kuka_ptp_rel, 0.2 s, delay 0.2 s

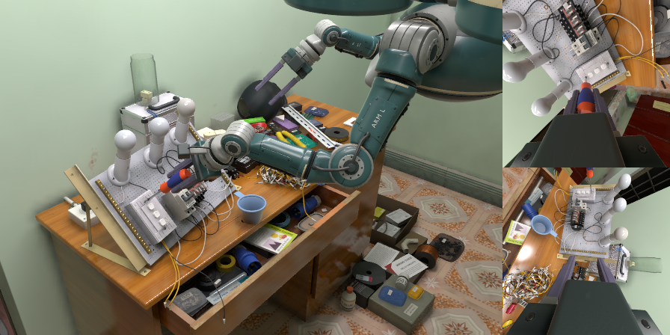R joints 53 8 -57 88 -137 65 128, 439 96 431, 44 57 -69, 75 19 63, 42. L joints 0 29 28 91 -144 56 48, 404 464 337, 73 17 -66, -68 33 -66, 25. Torso joints 683. Camera -317 1025 909, 56 -65 -51, -75 -66 0

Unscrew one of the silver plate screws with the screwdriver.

R: PTP_REL {A1 0.03, A2 -0.04, A3 0.01, A4 -0.08, A5 0.01, A6 -0.03, A7 -0.03}
L: PTP_REL {A1 5.27, A2 -5.19, A3 6.32, A4 -0.49, A5 -3.89, A6 4.70, A7 17.81}
L: GRIP(0.0)
